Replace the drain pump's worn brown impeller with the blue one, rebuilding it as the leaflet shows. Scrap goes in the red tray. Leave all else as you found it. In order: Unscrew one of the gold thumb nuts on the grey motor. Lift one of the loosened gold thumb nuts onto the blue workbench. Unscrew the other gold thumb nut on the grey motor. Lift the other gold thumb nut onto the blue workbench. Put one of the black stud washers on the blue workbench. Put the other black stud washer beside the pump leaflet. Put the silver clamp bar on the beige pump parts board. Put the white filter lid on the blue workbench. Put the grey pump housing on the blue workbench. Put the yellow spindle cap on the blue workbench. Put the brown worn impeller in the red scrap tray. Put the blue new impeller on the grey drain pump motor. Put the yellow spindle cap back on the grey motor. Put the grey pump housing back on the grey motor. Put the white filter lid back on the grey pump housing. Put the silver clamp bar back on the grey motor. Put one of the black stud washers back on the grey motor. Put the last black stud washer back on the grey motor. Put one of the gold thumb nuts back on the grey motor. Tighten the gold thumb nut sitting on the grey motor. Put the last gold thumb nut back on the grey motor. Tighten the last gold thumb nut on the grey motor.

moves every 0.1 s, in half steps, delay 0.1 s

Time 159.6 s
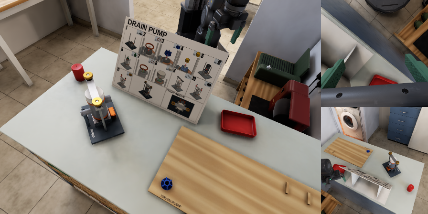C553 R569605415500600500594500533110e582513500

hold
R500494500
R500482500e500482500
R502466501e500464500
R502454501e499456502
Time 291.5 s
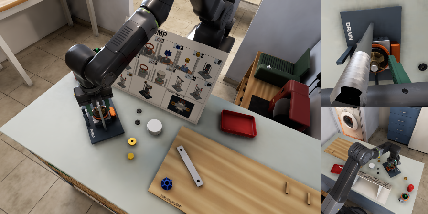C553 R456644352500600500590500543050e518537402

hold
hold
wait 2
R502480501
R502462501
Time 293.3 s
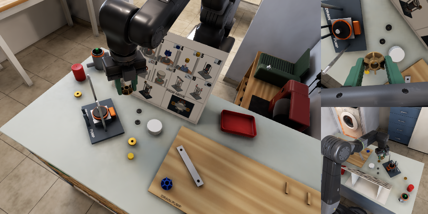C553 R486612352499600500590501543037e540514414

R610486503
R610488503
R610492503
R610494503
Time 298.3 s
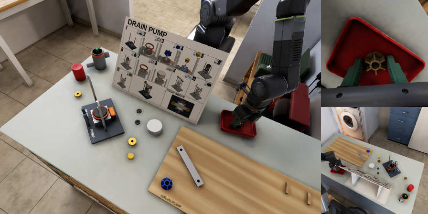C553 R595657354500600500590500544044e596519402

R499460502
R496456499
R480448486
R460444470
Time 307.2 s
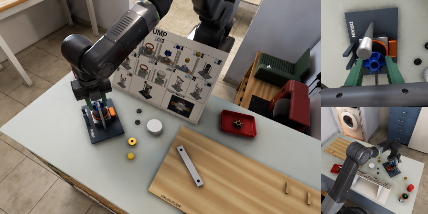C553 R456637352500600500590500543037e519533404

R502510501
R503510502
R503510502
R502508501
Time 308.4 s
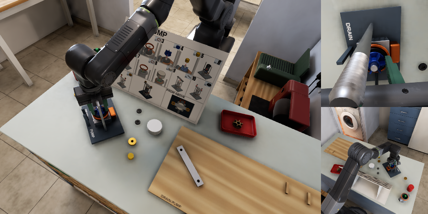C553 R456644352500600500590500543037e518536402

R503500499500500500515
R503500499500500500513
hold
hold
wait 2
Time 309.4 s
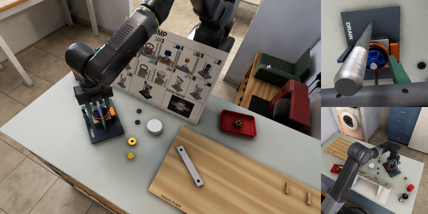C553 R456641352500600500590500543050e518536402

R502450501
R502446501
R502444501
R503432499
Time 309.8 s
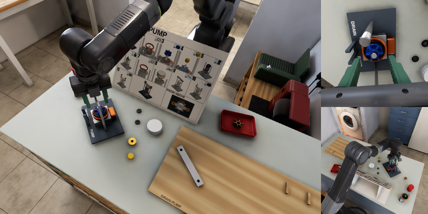C553 R456630352500600500590500543050e520531405

R508420496
R516412484
R528416470500500500484
R543438452
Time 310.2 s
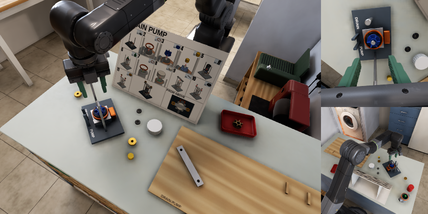C553 R458613349500600500590501543050e524526408

R556468439
R561504433
R560532434
R555550438
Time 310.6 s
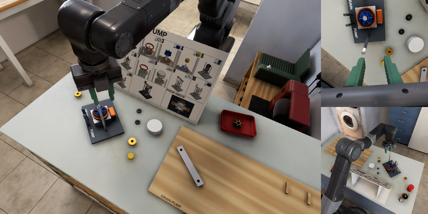C553 R472610334500600500590500543034e531528401

R550560445
R547568450
R542574456
R537580460
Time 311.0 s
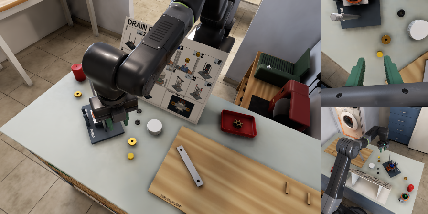C553 R481623323500600500590500543034e534533394

R531584466
R525586474
R518584481
R511566491
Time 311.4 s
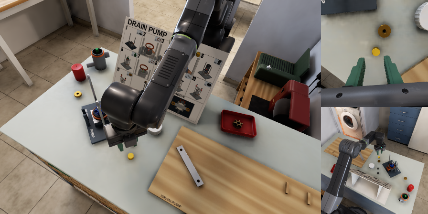C553 R487644315500600500590500543034e536546384

R505544496
R502520501
R501506503
hold
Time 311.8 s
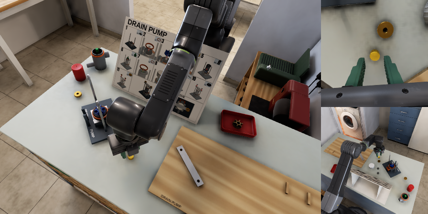C553 R488651315500600500590500543034e535549383

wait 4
R499498502
hold
hold
hold
R503512502
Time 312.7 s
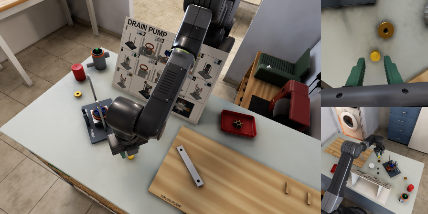C553 R488651315500600500590500543034e535549383

R503526502
R503534502
R502534501
R501522503
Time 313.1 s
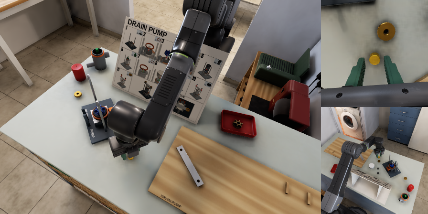C553 R488657315500600500590500543034e535552381

R501508503
hold
hold
R502498501500500500479
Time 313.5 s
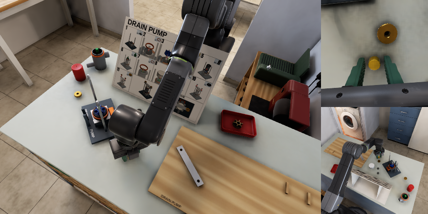C553 R488659315500600500590500543034e534553381

hold
hold
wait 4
R499498502500500500490
hold
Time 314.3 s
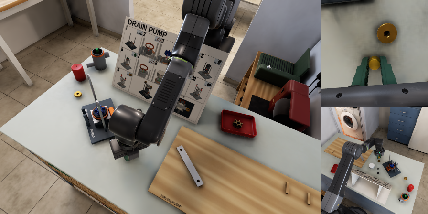C553 R488659315500600500590500543020e534553381

hold
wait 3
R502488501
R502472501
R501442503
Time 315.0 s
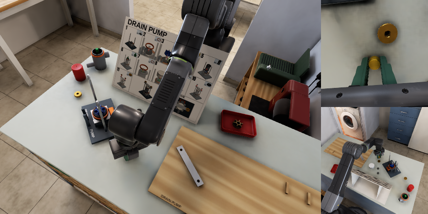C553 R488658315500600500590500543020e534553381

R498416506
R496400509
R492396512
R486396517
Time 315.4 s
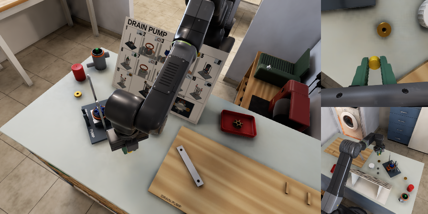C553 R487642316500600500590501543020e536544385

R482398522
R477400530
R471406538
R459416549
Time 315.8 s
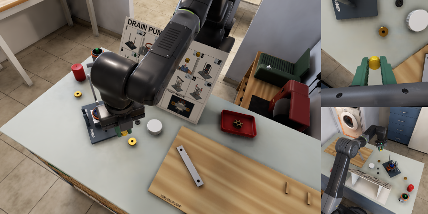C553 R483619320500600500590501543020e536534393

R450430558
R442452570
R438478576
R437510578
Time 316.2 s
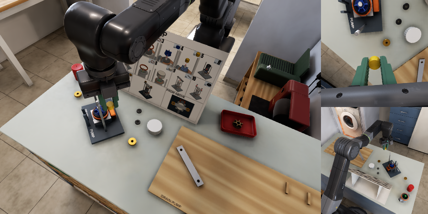C553 R473604333500600500590500543020e532527402

R440536573
R451562561
R463576547
R477580530
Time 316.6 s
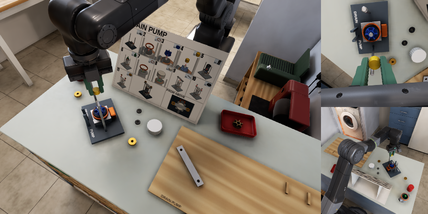C553 R459614349500600500590500543020e524527408

R489572516
R498560506
R502546501
R504538501
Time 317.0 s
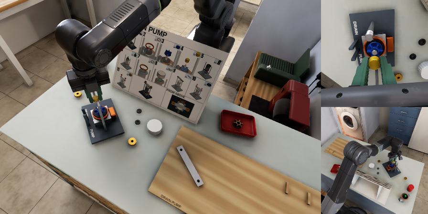C553 R456628352500600500590500543020e521530406

R503534502
R502520501
hold
hold
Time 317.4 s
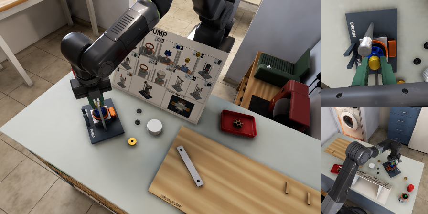C553 R456635352500600500590500543020e520533404

hold
hold
hold
R503498499
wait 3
R503500502
R503502502
R502504501500498500500
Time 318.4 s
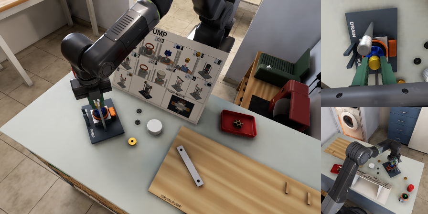C553 R456635352500600500590500543020e520533404

R502508501
R502508501
R502508501
R502508501
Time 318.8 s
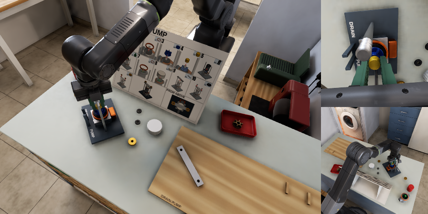C553 R456637352500600500590500544020e519534404

R502510501
R503508502
R503510502
R503512502
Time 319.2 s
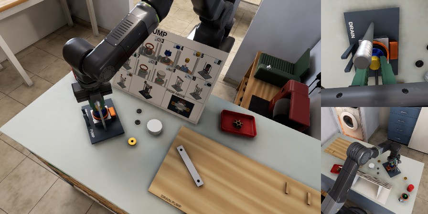C553 R456639352500600500590500544020e519534403

hold
hold
R503506502
R503500502501500498515
R503500502501500498514
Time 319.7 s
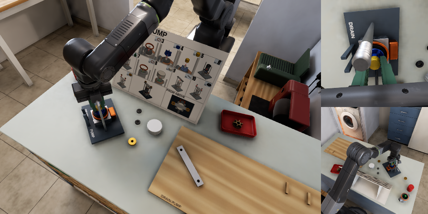C553 R456639352500600500590500544020e519535403

hold
hold
hold
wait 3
R502478501
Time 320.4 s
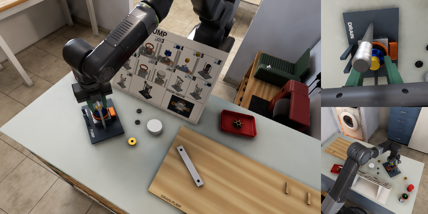C553 R456639352500600500590499544034e519535403

R502458501
R502446501
R502442501
R501430506
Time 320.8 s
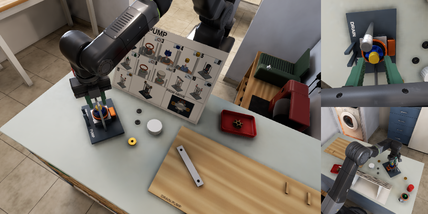C553 R456630352500600500590500544034e521531406

R500418514
R496414531
R490418549500500500532
R487432569
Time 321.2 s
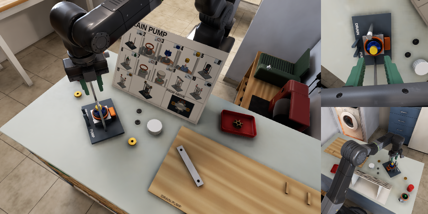C553 R455613357500600500590500544034e524523413

R484450584
R483470592
R480484596
R479498597
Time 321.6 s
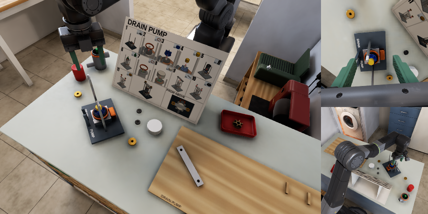C553 R451604375500600500590500544066e524515425

R481508598
R482518597
R482522597
R481528594
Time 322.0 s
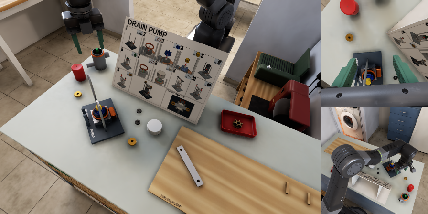C553 R446607396501600500590500544066e523511434

R483534592
R484540591
R483544588
R486550580
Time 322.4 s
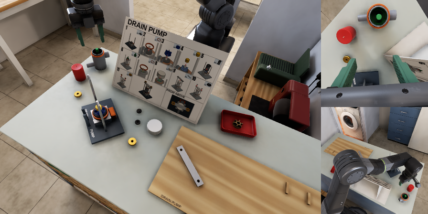C553 R442615417501600500590499544066e518511441

R488554570
R493548549
R498538528
R500520510
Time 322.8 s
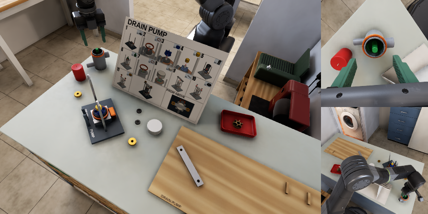C553 R439626429501600500590499544066e513514444

hold
hold
hold
hold
R503512502499502502500
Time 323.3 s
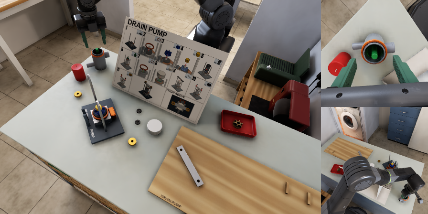C553 R439628430500600500590499544066e512514444

R503526502
R502538501
R502544501
R502532501
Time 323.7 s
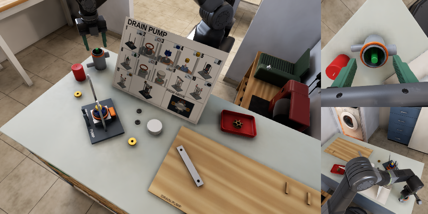C553 R439635430500600500590500543066e509517443

R503510499
R504500501
hold
hold
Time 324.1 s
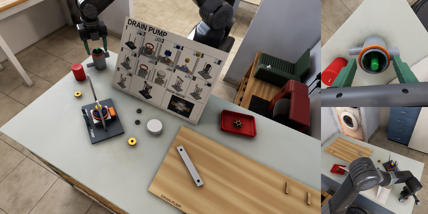C553 R439638430500600500590500543066e508518442

R502498501500500500476
hold
hold
hold
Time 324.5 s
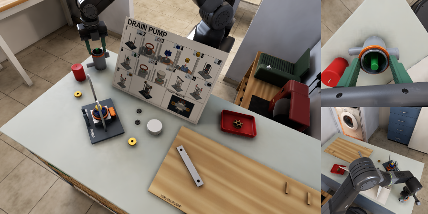C553 R439638430500600500590500543049e508518442

hold
hold
R503486499
R504472498500500500490
R506446485
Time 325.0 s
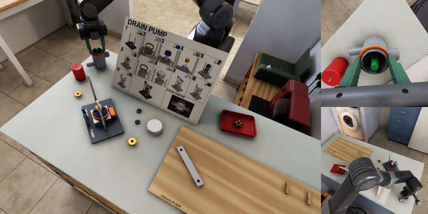C553 R439635430500600500590500543049e509517443

R509424470
R513414453
R516414441
R517418434
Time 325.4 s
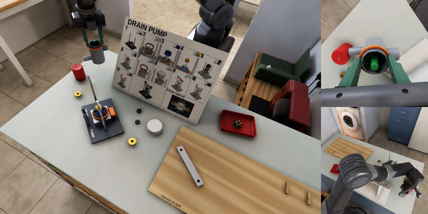C553 R441620422500600500590500543049e515513442

R518422432
R519424430
R519426426
R519428423
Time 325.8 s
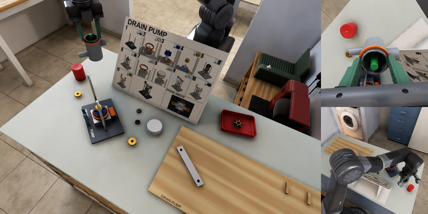C553 R444602405500600500590500543049e524509438

R520432422
R522438418
R522442415
R522448411
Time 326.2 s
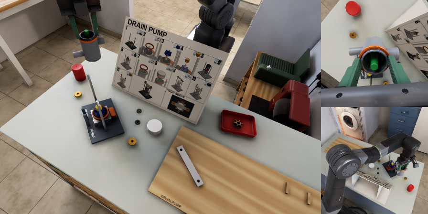C553 R448589389500600500590500543049e527509433

R525458408
R524476405
R524496405
R521528413
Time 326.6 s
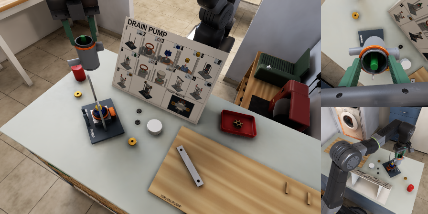C553 R452582368500600500590500543049e527514424

R518558428
R515582450
R510592471
R505586486
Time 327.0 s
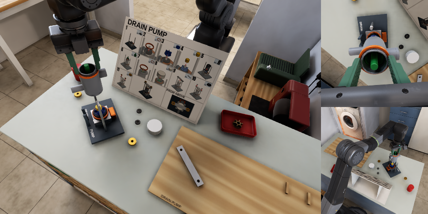C553 R456599353500600500590500543049e525522412

R503572495
R504554501
R504538501
R502528501
